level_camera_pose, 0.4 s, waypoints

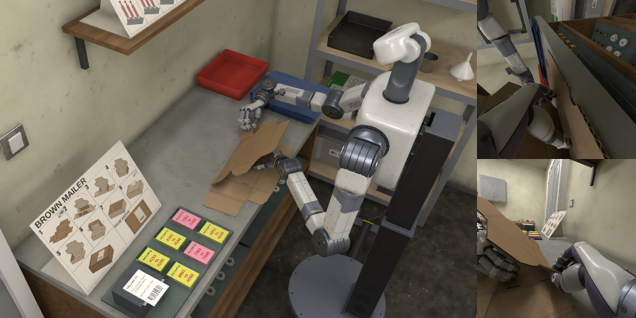R 118 1292 1528, -5 68 -73, -78 -49 -40, 0, tips 14 42 121, 19 56 124, 4 56 124, -12 53 121, -28 56 109. L 159 1332 1388, -75 53 38, -42 5 -90, 91, tips 14 6 124, 20 -99 126, 4 -99 126, -12 -100 122, -28 -100 105. Base. Camera 1346, 4 69 72, 100 -5 0
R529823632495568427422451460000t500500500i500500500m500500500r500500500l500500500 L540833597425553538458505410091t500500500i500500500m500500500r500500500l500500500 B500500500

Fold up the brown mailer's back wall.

R524822634496551414404475490000t505527486i500484494m501493497r500497499l500498500 L540840596426557536457502410076t523489501i517505500
